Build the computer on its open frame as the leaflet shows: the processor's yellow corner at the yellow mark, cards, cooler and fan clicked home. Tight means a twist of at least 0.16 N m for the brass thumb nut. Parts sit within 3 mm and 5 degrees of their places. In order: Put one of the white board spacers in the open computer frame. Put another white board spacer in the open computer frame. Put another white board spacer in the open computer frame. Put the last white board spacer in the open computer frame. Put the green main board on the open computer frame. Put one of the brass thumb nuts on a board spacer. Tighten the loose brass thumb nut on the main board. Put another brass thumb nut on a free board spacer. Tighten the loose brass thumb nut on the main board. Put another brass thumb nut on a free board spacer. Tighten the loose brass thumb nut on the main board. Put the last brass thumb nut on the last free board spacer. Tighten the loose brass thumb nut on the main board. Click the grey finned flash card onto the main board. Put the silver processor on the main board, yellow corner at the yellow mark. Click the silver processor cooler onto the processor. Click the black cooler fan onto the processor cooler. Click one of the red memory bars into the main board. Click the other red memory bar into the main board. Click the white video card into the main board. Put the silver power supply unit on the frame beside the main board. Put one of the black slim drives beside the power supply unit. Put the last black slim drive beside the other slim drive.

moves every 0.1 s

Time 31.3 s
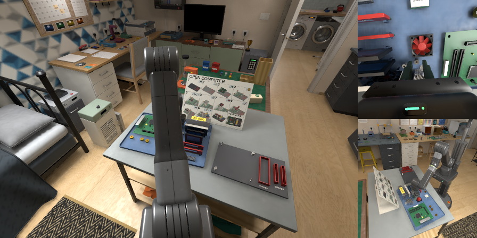C541 R495678426500600500404500528026e487548367

hold
hold
R500499499
hold
hold
hold
hold
R501499499
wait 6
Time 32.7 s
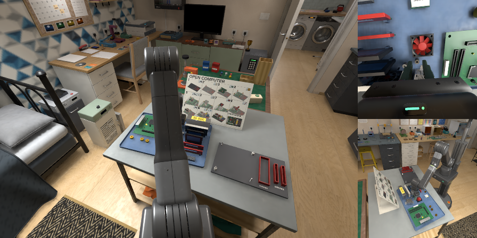C541 R496678426500600500404500528026e487548367

R501507500
R501514500
R501514500
R501509499
R500504499
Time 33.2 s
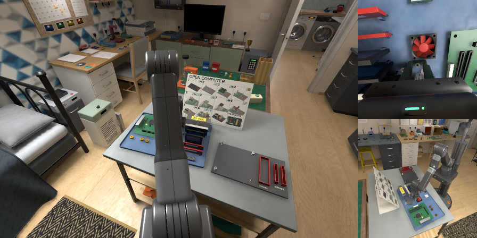C541 R496684426500600500404500528026e487552370

R500501499
hold
hold
R500499499500500500474
hold
hold
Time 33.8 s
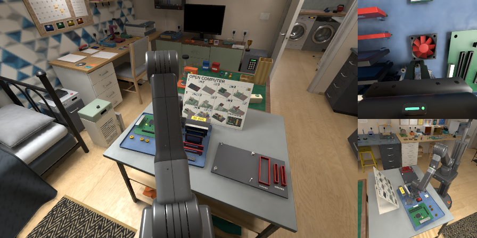C541 R496684426500600500404500528012e487552370

hold
hold
hold
R500489499
R501477499
R502466499
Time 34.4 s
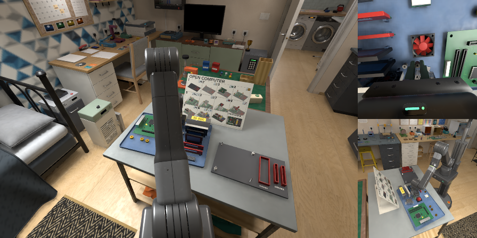C541 R496678426500600500404500528012e487549368

R505459498
R517456493
R532459487
R545474483
R553490480
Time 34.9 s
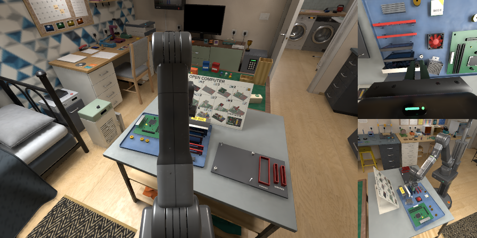C541 R512659421500600500404500528012e495536357

R557499479
R558501478
R558501477
R557502478
R556502478
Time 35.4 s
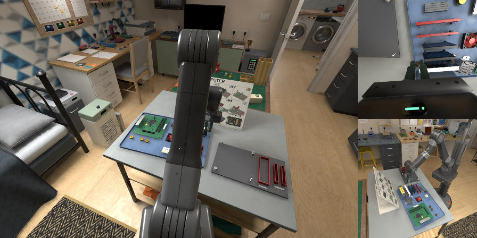C541 R543660409500600500404500528012e512534353

R554504479
R545511482
R533518487
R518521493
R506519497
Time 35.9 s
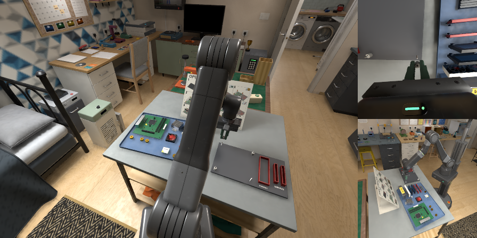C541 R562668402500600500404500528012e525538354

R500511498
hold
hold
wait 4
R498499499
hold
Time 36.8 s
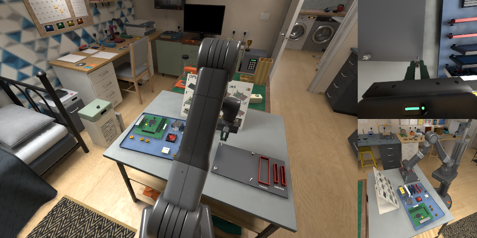C541 R562670402500600500404500528012e525540355

hold
hold
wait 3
R500507499
R500514500
R500514500
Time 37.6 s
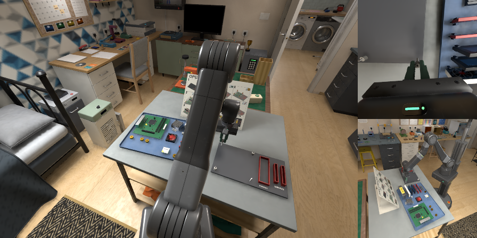C541 R562674402500600500404500528012e526542357

R499509499
R499510498
R499512499
R499513500
R499512499
